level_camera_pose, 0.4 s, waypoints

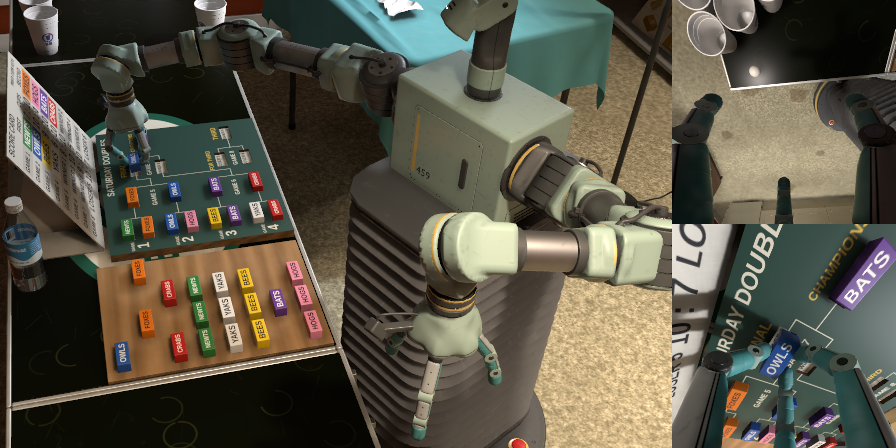R -408 1179 1672, 12 99 -3, 96 -11 27, 26, tips 0 -25 147, 16 11 146, -15 11 145. L 173 885 765, 0 100 0, -65 0 76, 142, tips 0 82 147, 71 -41 147, -71 -41 147. Base. Camera 1928, 3 63 78, 100 -5 0
R398795668512599497596489527026t500500500i500500500m500500500 L543721441500600500435500576142t500500500i500500500m500500500 B500500500

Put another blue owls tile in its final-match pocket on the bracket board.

R398795667510599497596491526011t500508497i500495499m500494499
